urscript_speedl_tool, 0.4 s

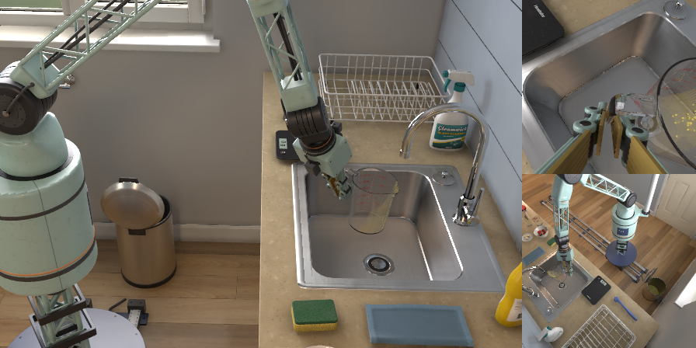R 246 1002 1350, 36 87 33, 71 -2 -70, 9. Base. Camera 1954, 1 58 82, 100 -2 0

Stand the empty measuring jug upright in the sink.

speedl(in_tool([-0.004, 0.011, 0.007, 0.00, 0.00, 0.00]), a=5)
rq_move(255)
set_base([0.000, 0.000, 0.000])
